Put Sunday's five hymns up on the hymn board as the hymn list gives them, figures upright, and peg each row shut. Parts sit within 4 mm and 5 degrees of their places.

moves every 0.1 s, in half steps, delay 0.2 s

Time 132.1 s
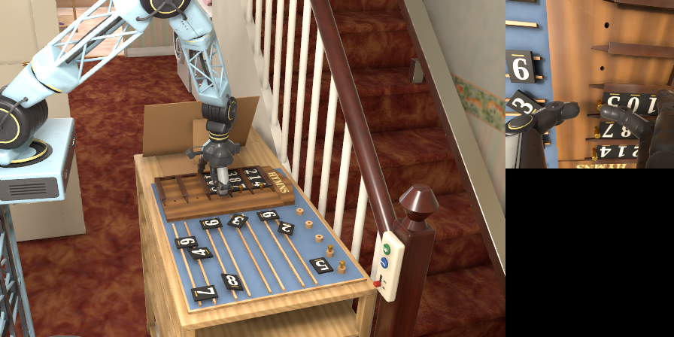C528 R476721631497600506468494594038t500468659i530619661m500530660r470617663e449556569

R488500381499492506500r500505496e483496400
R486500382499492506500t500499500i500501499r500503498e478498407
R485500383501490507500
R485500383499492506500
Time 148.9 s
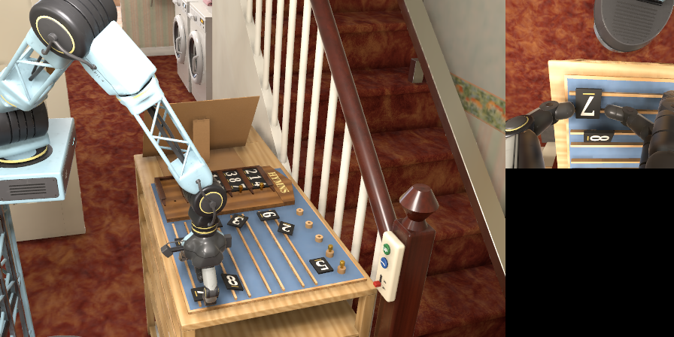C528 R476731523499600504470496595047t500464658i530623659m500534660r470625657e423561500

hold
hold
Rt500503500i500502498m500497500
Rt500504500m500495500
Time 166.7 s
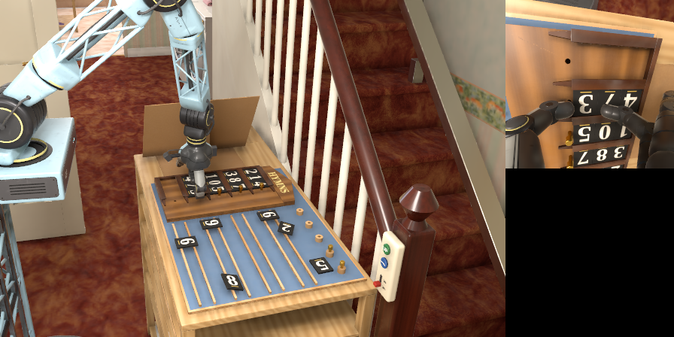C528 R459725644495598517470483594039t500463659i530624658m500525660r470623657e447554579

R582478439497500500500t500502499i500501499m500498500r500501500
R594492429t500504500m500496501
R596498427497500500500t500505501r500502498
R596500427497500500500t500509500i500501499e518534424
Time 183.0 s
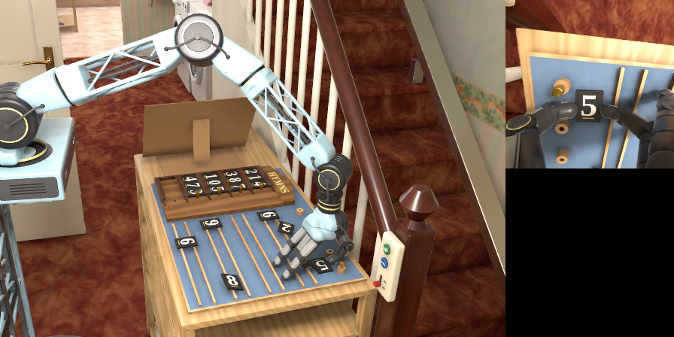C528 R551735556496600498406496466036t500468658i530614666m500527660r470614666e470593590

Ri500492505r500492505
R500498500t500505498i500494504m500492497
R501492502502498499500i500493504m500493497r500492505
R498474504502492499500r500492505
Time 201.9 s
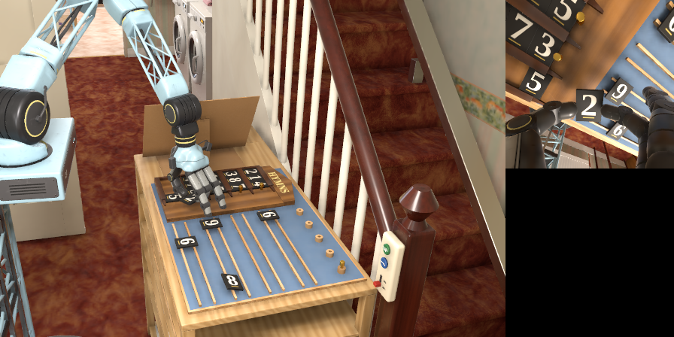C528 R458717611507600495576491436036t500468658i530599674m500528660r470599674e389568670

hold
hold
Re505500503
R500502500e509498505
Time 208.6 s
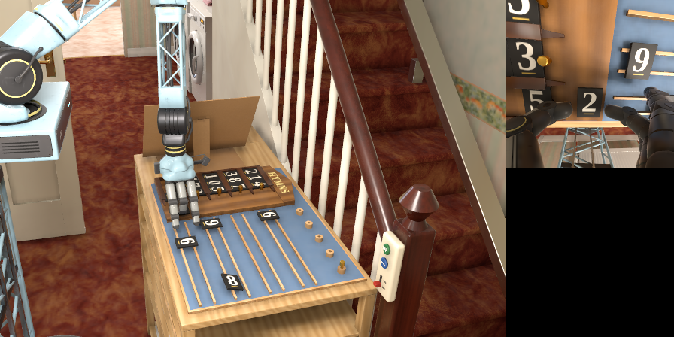C528 R448727614502600493533493406050t500460659i530601674m500534660r470601673e434545643

R500494503499422498500t500504499i500510493m500494498r500509493
R498498501497416497500i500506495m500499500r500506495
R498500501497416497500t500501499i500501499m500498499r500501499e424548603
R500500503497412497500t500501500i500504497m500502501r500504496
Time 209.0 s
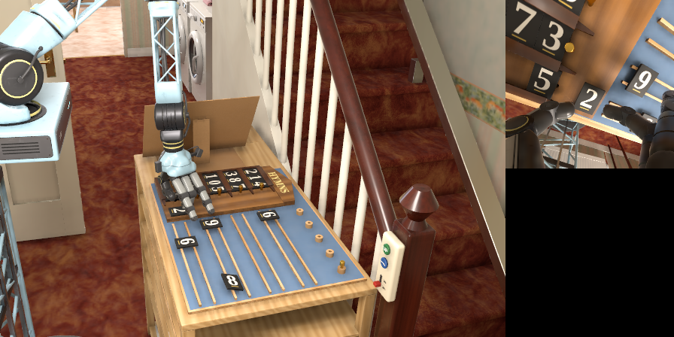C528 R448724614506600495576492436042t500465658i530621660m500530659r470620660e425546652

R500500500497408497500r500502498e427562591
R499500498499406496500m500502501
R499500498499406496500e442570571
R500500500499406496500
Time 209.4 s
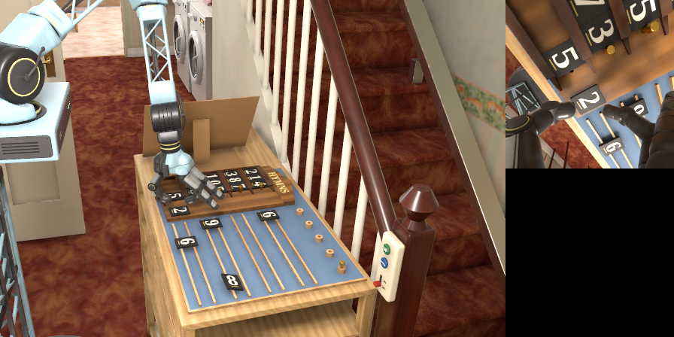C528 R448724614510599500599490495043t500465658i530624658m500532660r470624657e411557670

R502500499499408496500i500502498e464570547
R500500497502408496500e476568537
R500500497503406497500e484568534
R500500497503404497500
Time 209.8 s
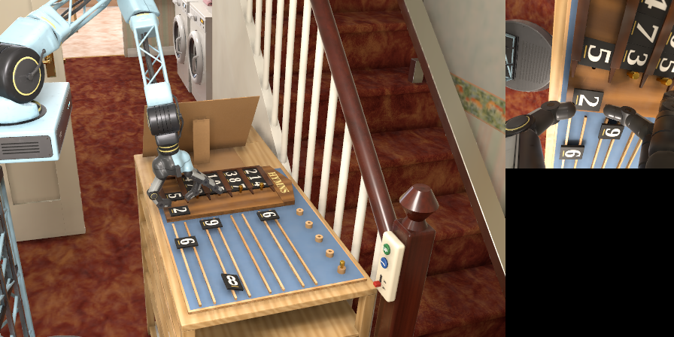C528 R448724614511599507581487557043t500466658i530623659m500532660r470625657e403571680

R503500497502404499500e498560517
R503502497502404499500
R502500499503408500500e502552512
R503500500504414499500
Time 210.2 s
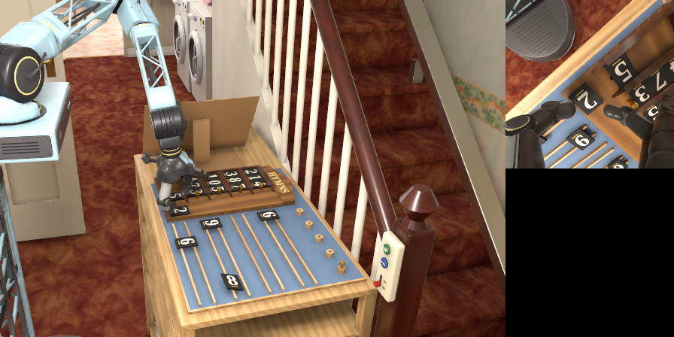C528 R448723614505599514534485593043t500466658i530623659m500532660r470625657e402580683

R502508499503428500500e505546506
R503516500503444500500e505542506
R500524500501468502500
R500524500
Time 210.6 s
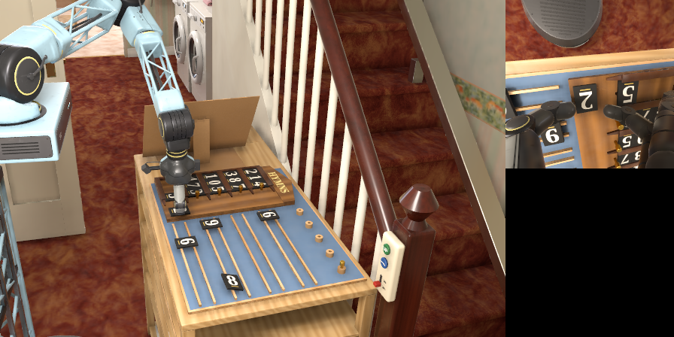C528 R448725614496599517474483595043t500466658i530623659m500532660r470625657e402592686

R501518502
R500512503
R496506511
R491502520
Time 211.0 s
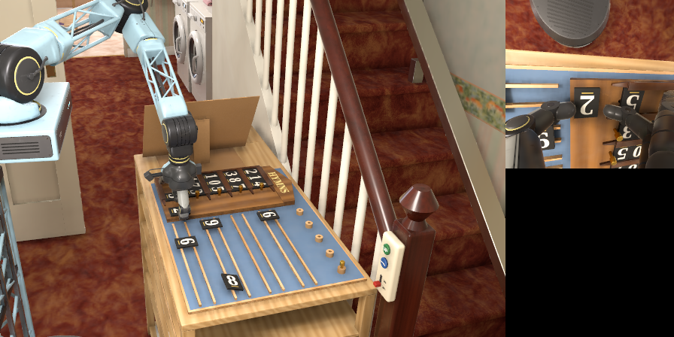C528 R448729614494598517470482594043t500466658i530623659m500532660r470625657e403595686

R488500536
R485500545e454488517
R481500556t500499501
R480500560
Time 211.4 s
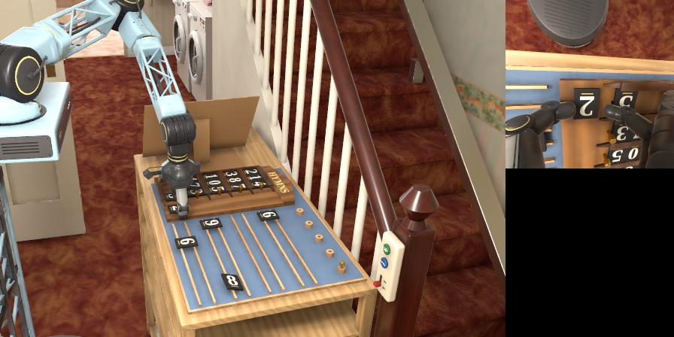C528 R446729621495598516470483594043t500466658i530623659m500532660r470625657e397593688

R481500556
R485500545e455490511
R489500534e469492507
R493502523e481494505
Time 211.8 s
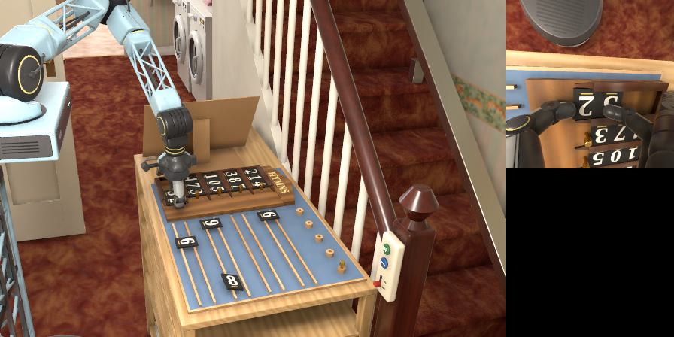C528 R443729632495599516470483594044t500465658i530623659m500532660r470625657e387589690

R497502513
hold
hold
hold
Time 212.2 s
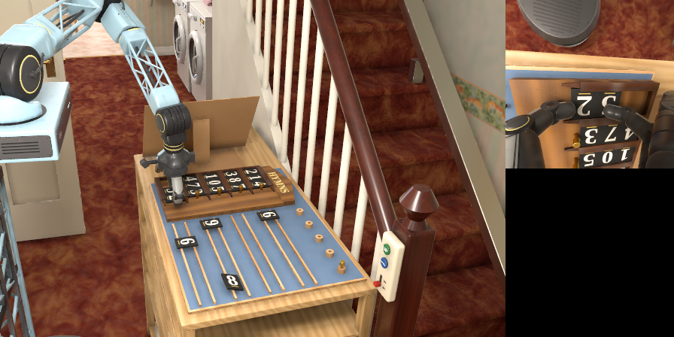C528 R442729635495599516470483594044t500465658i530623659m500532660r470625657e384588691

hold
R500490497m500501500
R504480492t500495504m500504503
R514472473t500494506m500507506
R527474447499500498500t500495505m500506506e540496488
R541480420e563516485
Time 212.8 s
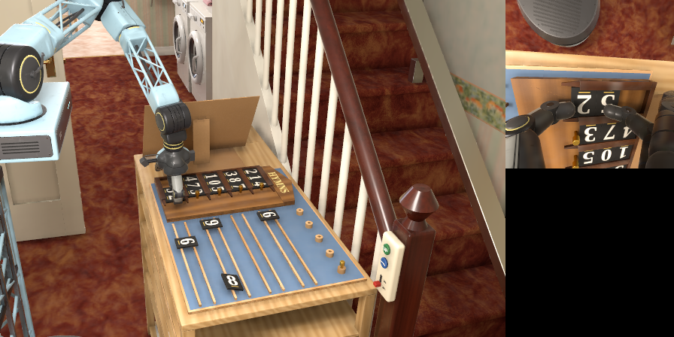C528 R442726634495599516470483594048t500463660i530623659m500534662r470625657e386586690

R550490400496500498500e585528477
R558496388494500499500e603536465
R562498383e609540460
R561500378494500499500e609544453
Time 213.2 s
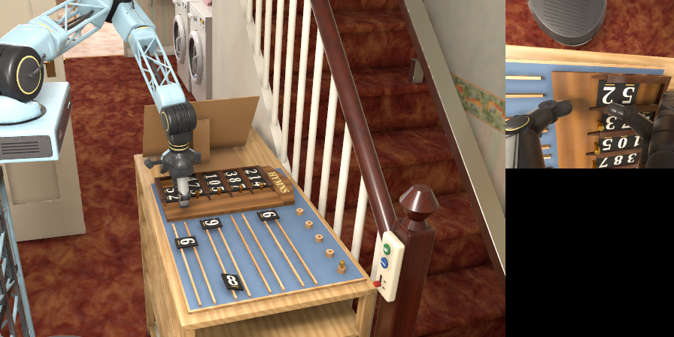C528 R451723617496599515469485594057t500459665i530623659m500539667r470625657e402590685

R561498378e608542446
R561500378496500498500t500500501e604540441
R561498378495500497500e599534435
R561500378493500498500e592534433
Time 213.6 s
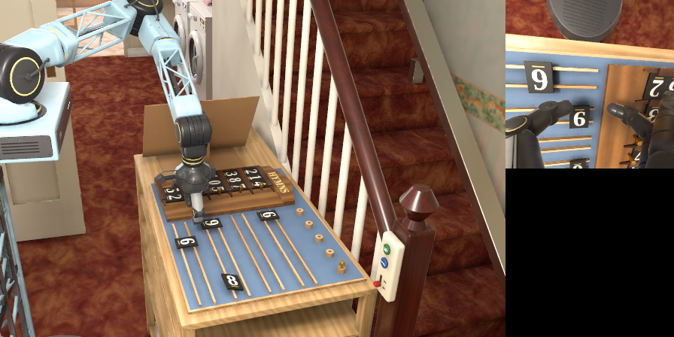C528 R461723596496599512469487594057t500459664i530623659m500539667r470625657e419597678

R562498380493500498500e590532424
R562498380e586532422
R561498381495500497500e580532417
R557498384495500497500e572528418
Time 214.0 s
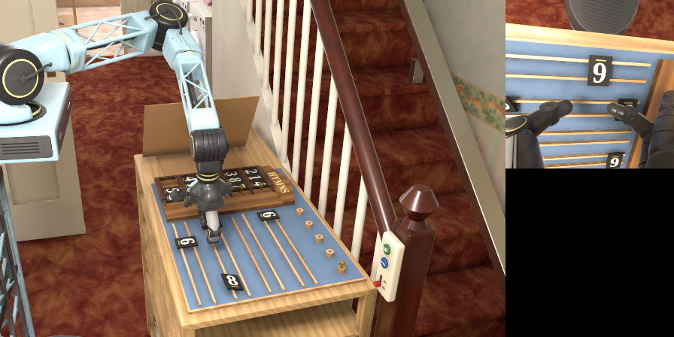C528 R476723568497600509469490594057t500459665i530623659m500539667r470625657e444605659

R554498389495498497500e565528419
R550498403495500497500
R539506422494500499500
R528508449496500498500
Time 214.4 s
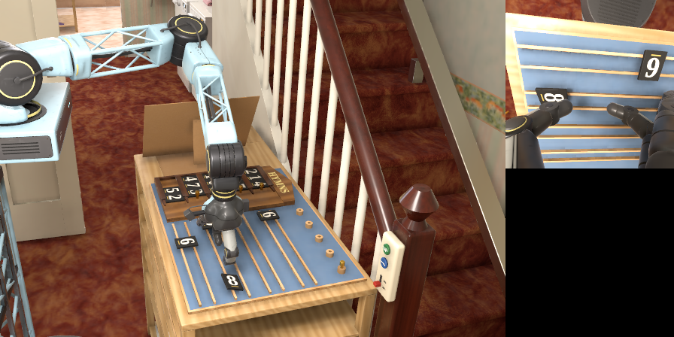C528 R487722545498600506468493594057t500459665i530623659m500539667r470625657e458610642

R518510468
R507508484497500497500
hold
hold
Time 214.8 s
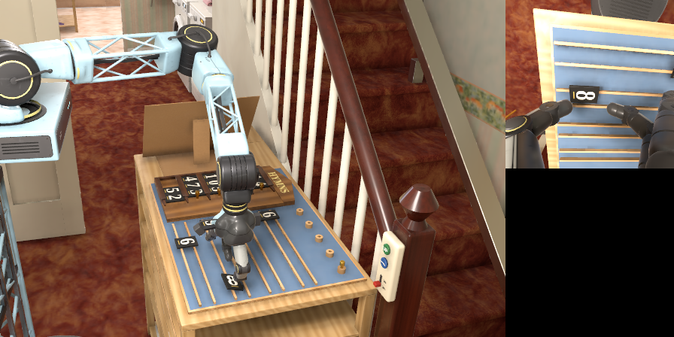C528 R493724535498600505468495595057t500459665i530623659m500539667r470625657e462612635

hold
R496516495e500516500
R492532494e502526496
R492538494e502528496
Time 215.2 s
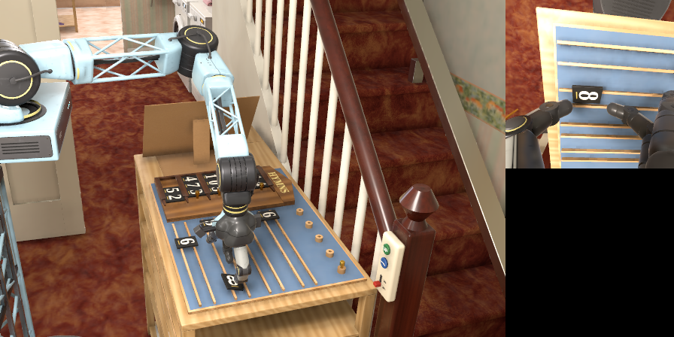C528 R493724535499600504468496595057t500459665i530623659m500539667r470625657e462613636

R497528497
R499520498
R500512500t500501497i500502498m500498498
Rt500504493m500495493
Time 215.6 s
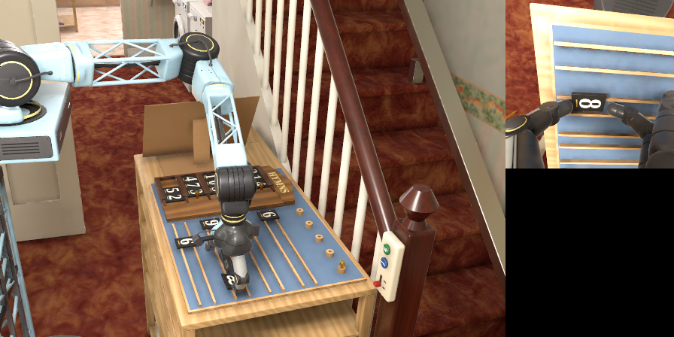C528 R491731533499600504468496595056t500460665i530623659m500539667r470625657e462618634

R500510503t500504494m500495494
Rm500496496
R500502500t500501500m500500501
Rt500498505i500502498m500496500r500498502
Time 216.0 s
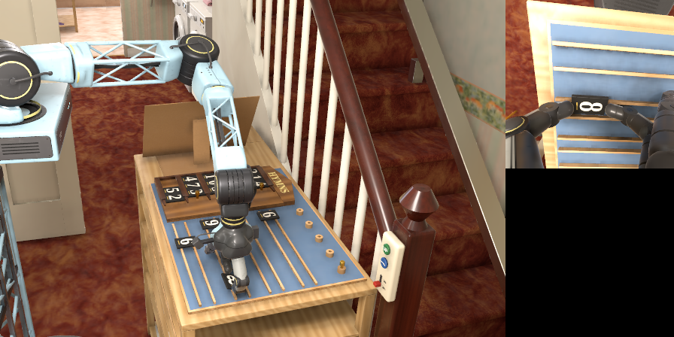C528 R491732534499600504468496595049t500463659i530622659m500535661r470625657e462619634

Rt500500505i500498501m500494499r500494505
R500502500t500502504i500495504m500493498r500493506
Rt500503500i500495504m500494497r500492506
Rr500492506
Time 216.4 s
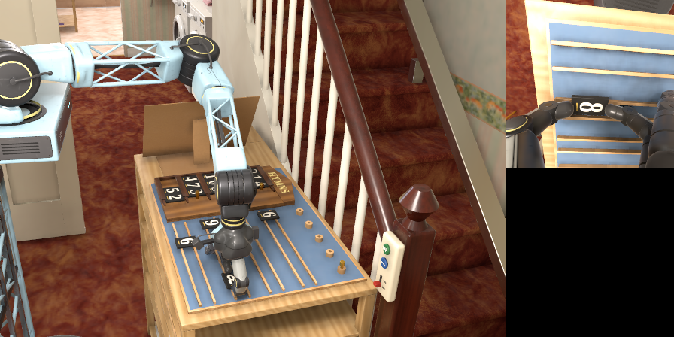C528 R491732534499600504468496595050t500462661i530619662m500535662r470622659e462618634

Rr500492506
R500504500m500493497r500493505
R500500500t500503499i500501499m500492497r500492505
R500494500t500504500i500499500r500492505
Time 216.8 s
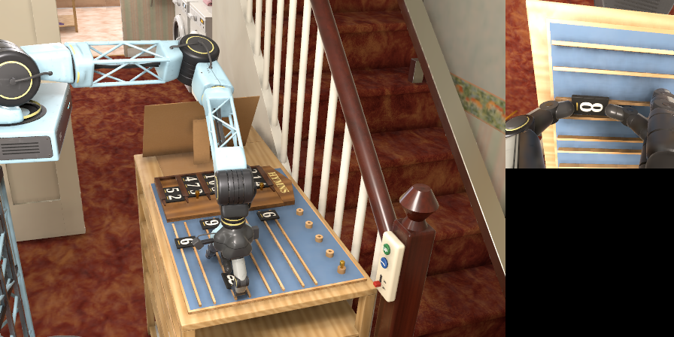C528 R491732534499600503468497595050t500462661i530613667m500535661r470614666e462618635

R498476501t500505499i500499501m500491497r500492505
R495460507500502500500t500505498i500499500r500492505
R481456534500510500500i500501500r500493504e478470539
R465466565501522502500
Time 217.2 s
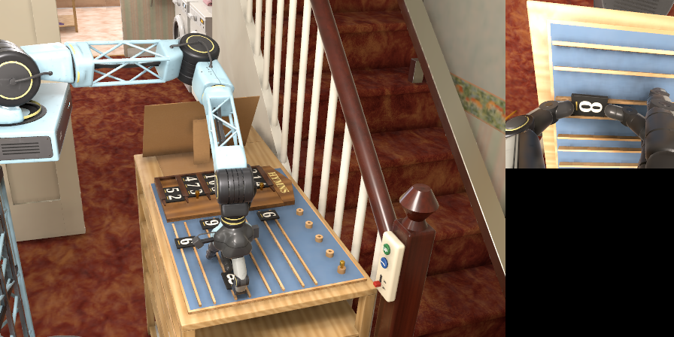C528 R491731534499600504468496595049t500462661i530608670m500534660r470605671e462617635

R452480590503534500500
R447492597503544500500t500506498i500499500r500497501e442462578
R446498598503552500500i500496502e437466577
R446500601504556502500i500495503r500498501e436462570
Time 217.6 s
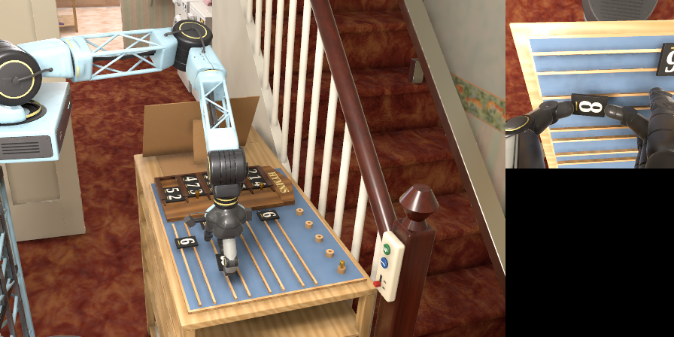C528 R484723548500600505485495599049t500462661i530608670m500534660r470598675e452608649

R446500601504558502500i500494503r500498501e433450567
R446502598504558502500e429450565
R446500598504558499500e426448561
R446498601504558499500t500506497i500496502e420446557
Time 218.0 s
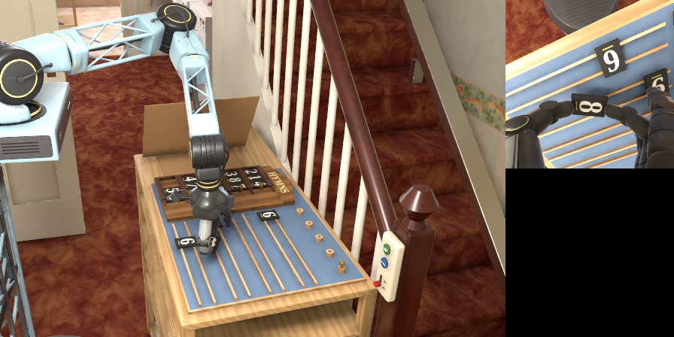C528 R473723568502600506526494597049t500462661i530602673m500534660r470595676e438599664

R446498601504556499500e416444553
R444500599503556500500i500496502m500492498e413442548
R446500598503556500500e409438546
R447498600504556499500e408436539
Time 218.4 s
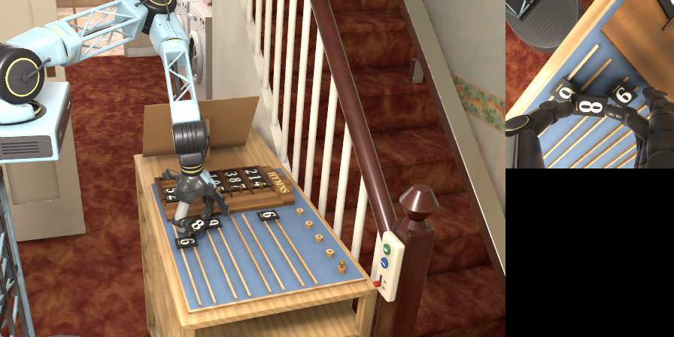C528 R462723588506600506562492578049t500462661i530598675m500534661r470595677e421588675

R451500589504554499500e421440526
R458504575502550499500i500498500e431448517
R470508552502540499500e453464512
R482510535502530499500e474480506
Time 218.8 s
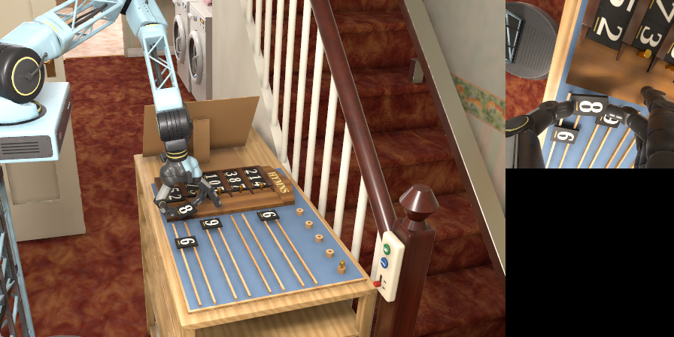C528 R453723605508600505585490552049t500462661i530596676m500535661r470595677e407578680

R493508516501516502500
hold
hold
R500500500502500499500
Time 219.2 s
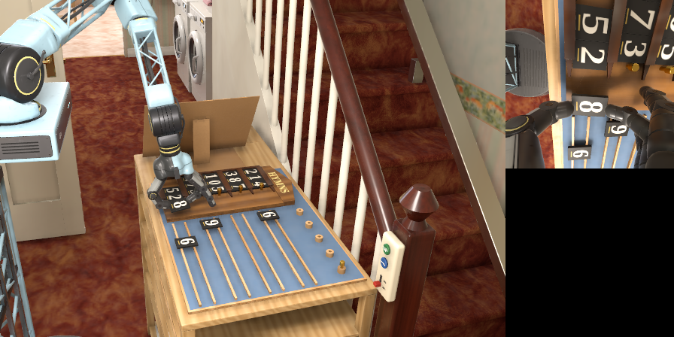C528 R448725613509600503595490531049t500462660i530594676m500535661r470595677e401573681

hold
hold
R500510500
R498522501
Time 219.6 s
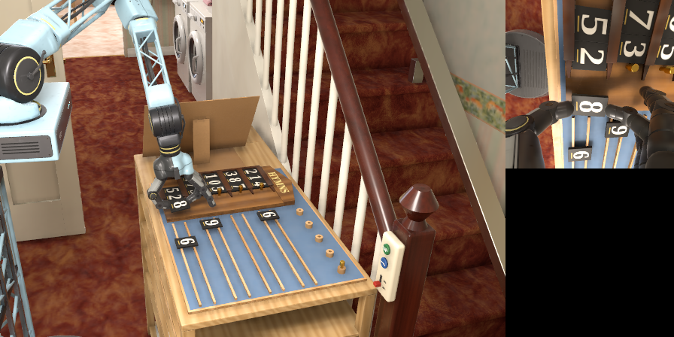C528 R448725613510599504594490531049t500462660i530594676m500535661r470595677e401573682

R498524501
R498518501
R499510498
Rt500504498m500494498
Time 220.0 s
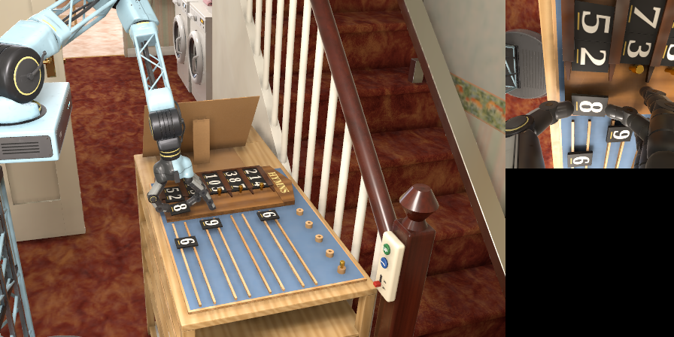C528 R448729614510599504594490531049t500462660i530594676m500535661r470595677e402577682

R500500500t500501500m500498500
R500496500t500499501m500500501e493504504
Rm500501501e493504504
Rt500499501m500502502
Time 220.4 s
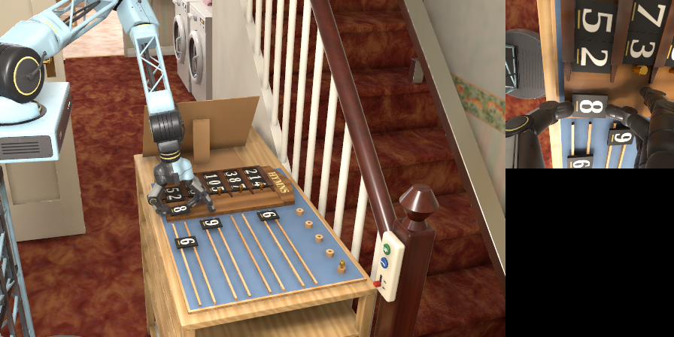C528 R448729613510599504594490531049t500462660i530594676m500535661r470595677e402577682

Rt500497505i500511495m500504505r500511494
Rt500497504i500517491r500517491
R500498500i500521488r500517490
R500490500i500518488r500516489
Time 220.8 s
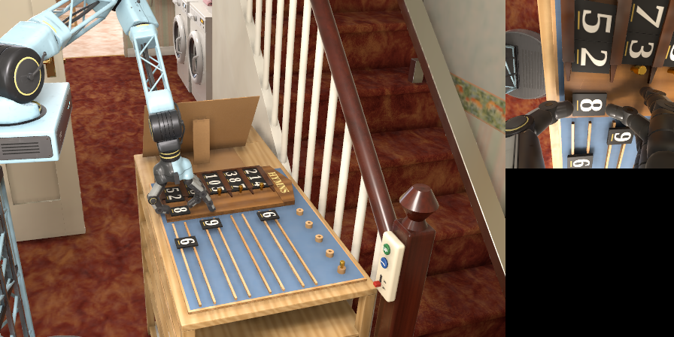C528 R448729613510599504594490531055t500460663i530599674m500538665r470599674e401578683

R499482498499496498500t500499500r500512491
R499476498499482498500i500507495r500509493
R500476500500464500500t500502496i500506495m500498497r500508493
R503486500502444499500t500505493m500495493e486526514
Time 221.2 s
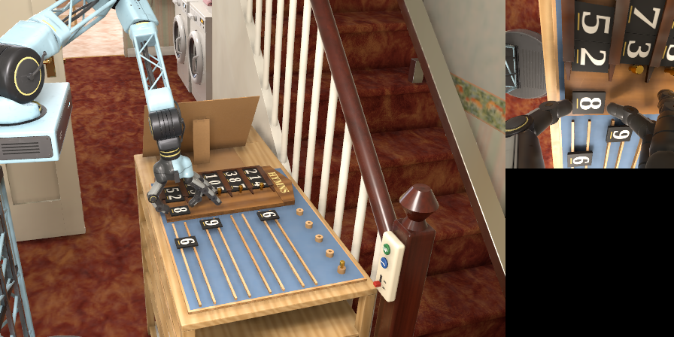C528 R448727613510599503594489532057t500459665i530619662m500539667r470616663e401576682

R502496499500428497500r500504497e482548522
R499500498502416496500m500496496e488564520
R502500499503412497500
R502500496504408499500t500501500e504558512
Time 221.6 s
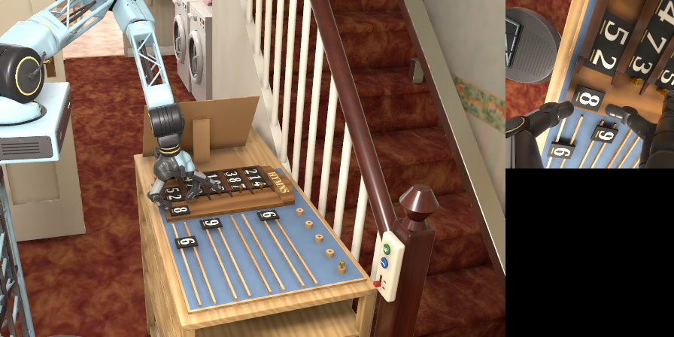C528 R448724614509599508571488569047t500464659i530624657m500534661r470625656e397582686

R503500497504408499500t500499503m500499500e506556511
R502500499504412499500t500500503i500497502m500495499r500498502e505554509
R504502499503418500500t500501500i500500499m500499500r500499500
R503508497503432500500t500501499i500500499m500498499e507542502
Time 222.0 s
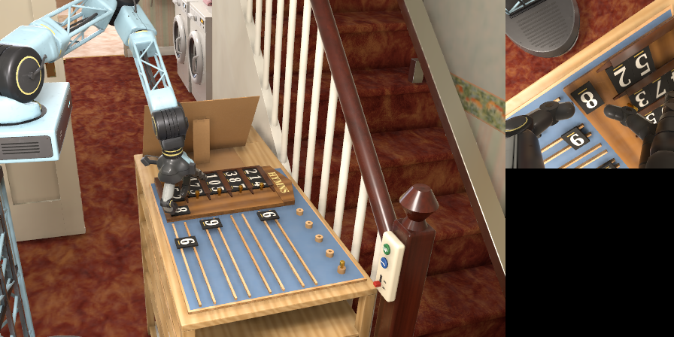C528 R448724613503599515515485598046t500464659i530625657m500533660r470625657e397594688

R502516499503448500500t500501498i500502498m500502500r500501499e505538503
R500522500501470502500i500501500r500505496e507534499
R500524500r500505496e506522501
R500520500e503516500
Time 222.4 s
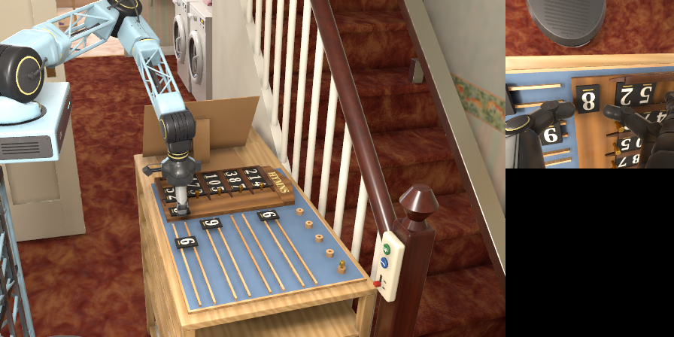C528 R449726613495599516471483594043t500465658i530624657m500531660r470620661e398602688

R500512503
R496504511
R492502519
R490500532i500500499
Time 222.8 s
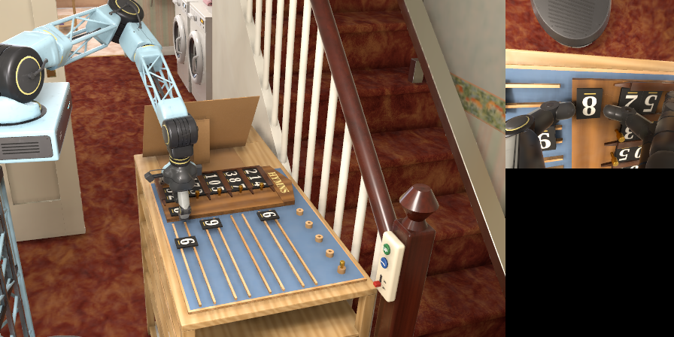C528 R449729614494599516469483594044t500465658i530624657m500532660r470624658e398604689

R486500543e457486514
R483498552i500501499e447486515
R480498555
R481500556
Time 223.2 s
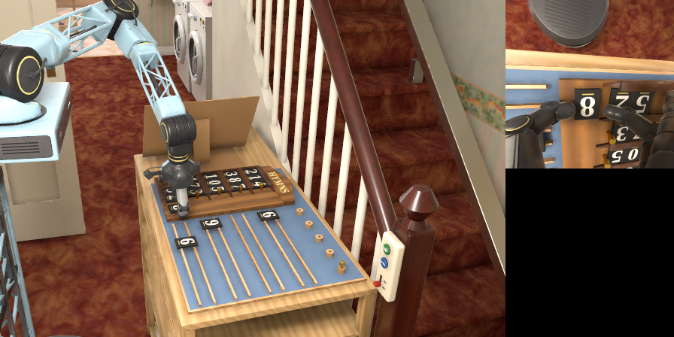C528 R447729619494599516470483594044t500465658i530623658m500532660r470623658e393602690

R481498556502500499500
R485500551e452486511
R487500544
R490500532
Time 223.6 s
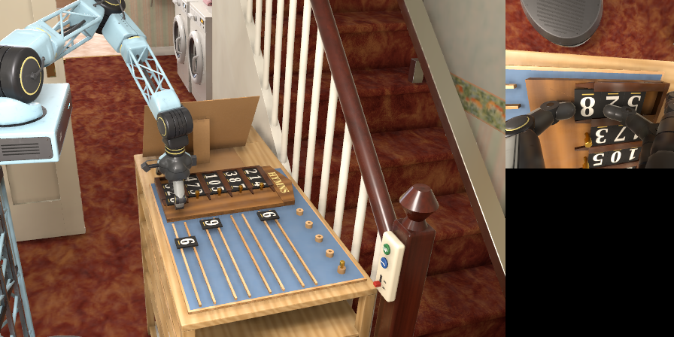C528 R443729631495599516469483594044t500465657i530625656m500532660r470623658e383597693

R494500521
R496500508
Rt500502500
Rt500503500
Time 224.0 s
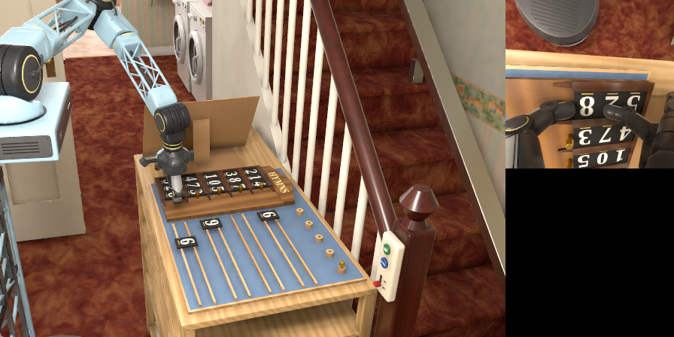C528 R441729638495599516469483594045t500464658i530625657m500532660r470623658e376595694

Rt500504500
hold
Rt500505499
Rt500505499
Rt500506499
hold
Rt500506498
Rt500506498
R500496503t500501500m500498501
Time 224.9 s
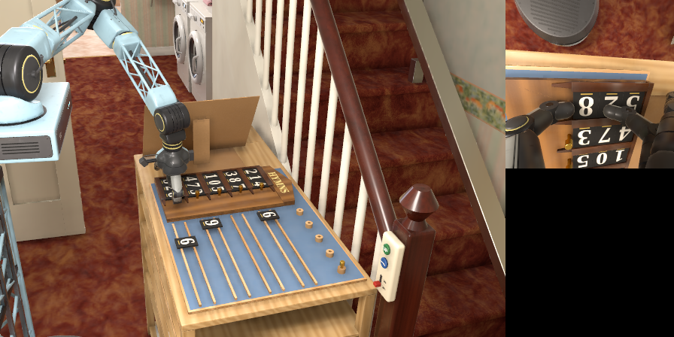C528 R441729638495599516469483594046t500463659i530625657m500532660r470623658e376595694

R500486503t500499500m500495500
R504474499m500491500
R520460486500500500500m500489500e513474494
R543456470t500503498i500499501m500497499r500501499e536480491
R570466450497500500500t500500499i500499500m500499500e567498484
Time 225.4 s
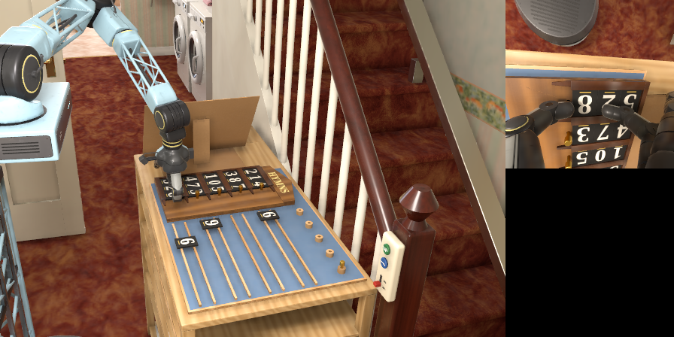C528 R441727638495599516469483594042t500463659i530625657m500528660r470623658e376592694

R592482435t500504499m500499500e598514477
R604492425497500500500t500506500m500496501r500502498e613526470
R610496423497500500500t500510500i500501499e615532463
R609500422t500510500m500497500e612532457
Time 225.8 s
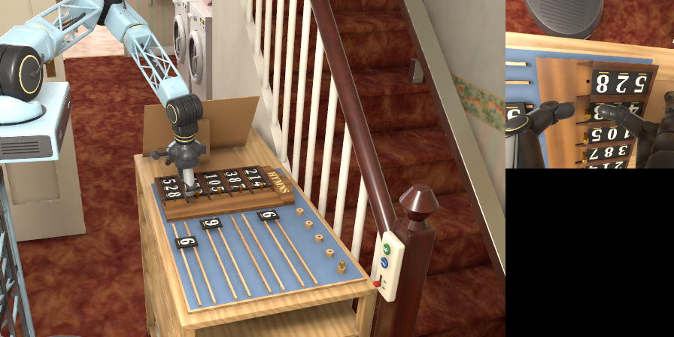C528 R456720628495599515469484594035t500465658i530623657m500523660r470623659e394593689

R609498422496500498500t500506500i500501500e607530451
R612498422t500504500e600526452
R610498423497500497500t500503500e596528447
R610500423497500497500t500504500e594528441
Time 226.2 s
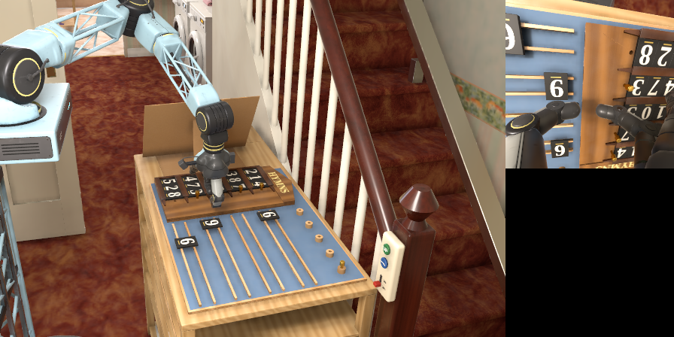C528 R479719612495599513469486594023t500474658i530625656m500520660r470622659e417599679

R609500422496502498500t500503498i500499501m500495498r500502498e589526438
R609498422496502498500t500507496i500495505m500486494r500499501e587526432
R610498423497500497500t500502500i500499500m500500501r500503497e584524426
R610500423497500497500t500501501i500500499m500504502e580526424
